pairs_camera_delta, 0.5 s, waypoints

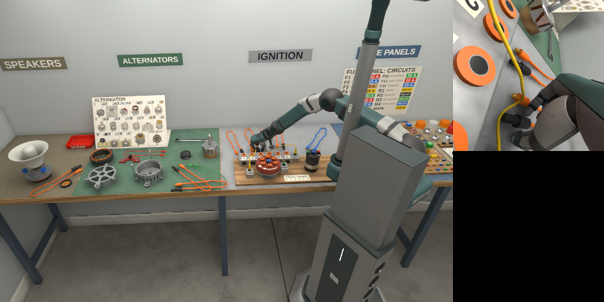R 181 -15 1767, 15 57 81, -92 -21 32, 17, tips 15 24 124, 15 69 126, 6 44 74. Base. Camera 1895, -2 -81 -58

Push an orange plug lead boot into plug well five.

position x=+0 y=+2 z=+1 rotation rx=-0.1 ry=+0.3 rz=-0.5 grip=-11 thumb thumb_x=+0 thumb_y=+8 thumb_z=+0 index index_x=+1 index_y=-10 index_z=+0 middle middle_x=+0 middle_y=+0 middle_z=+0 | base forward=+0 left=+0 turn_left=+0.0
